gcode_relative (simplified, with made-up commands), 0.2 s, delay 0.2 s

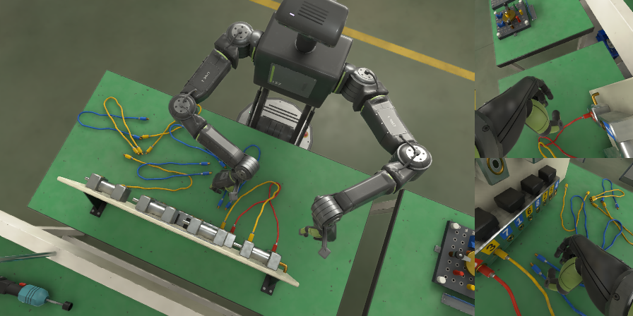R 538 -68 918, 31 26 -91, 14 -96 -23, 15, tips 18 26 107, 17 68 108, 6 44 74, -10 40 66, -22 39 60. L 572 249 1085, 31 -38 -87, 12 -89 43, 15, tips 17 -26 107, 17 -68 108, 7 -44 74, -10 -40 66, -21 -39 59. Base. Camera 653 32 2110, -22 -9 -97, -39 92 0

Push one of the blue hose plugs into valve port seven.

T1 G91 G1 X2.2 Y18.4 Z-16.1 A-4.5 B-3.3 C-6.1 S14.4
T2 G91 G1 X0.0 Y0.7 Z-0.1 A0.0 B0.0 C0.0 S15.3
